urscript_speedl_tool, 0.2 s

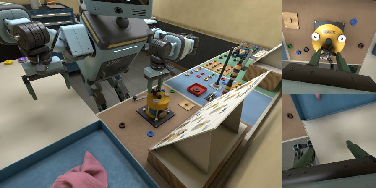R -320 367 475, 0 100 0, -75 0 -66, 110. L 93 433 610, 0 100 0, -85 0 -53, 48. Base. Camera 577, 4 61 79, 100 -6 0

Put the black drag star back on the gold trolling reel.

speedl(in_tool([0.000, 0.000, 0.000, 0.00, 0.00, 0.00]), a=5) # right
rq_move(0) # right
speedl(in_tool([-0.007, -0.004, 0.000, -0.01, 0.04, 2.09]), a=5) # left
rq_move(167) # left
set_base([0.000, 0.000, 0.00])
